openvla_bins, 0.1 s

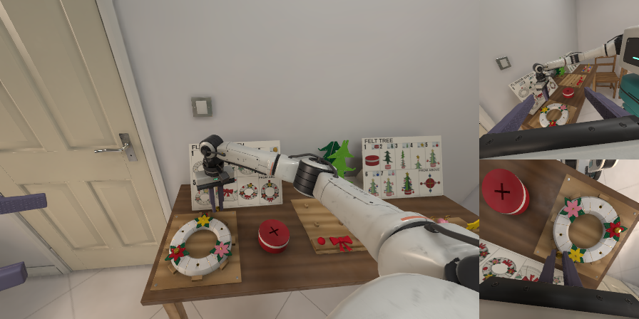R -85 184 649, 0 87 50, -94 18 -31, 17. L -294 99 231, 76 -5 65, 60 42 -68, 128. Base. Head -36 30. Camera 1365, 0 -87 -50

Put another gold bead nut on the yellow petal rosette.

115 133 130 128 113 119 21 128 128 128 128 128 128 255 128 128 128 128 128
